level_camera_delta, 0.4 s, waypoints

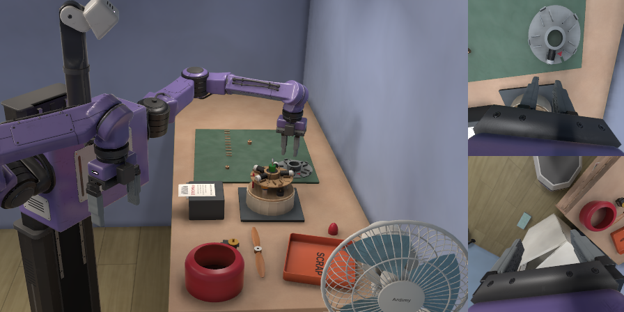R -230 665 1044, 0 100 0, 57 0 82, 94. L 217 883 1775, 1 100 0, 96 0 -27, 30. Base. Camera 1803, 1 45 89, 100 -3 0

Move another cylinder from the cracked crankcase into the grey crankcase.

R500500500 L442456382500500501500 B500500500
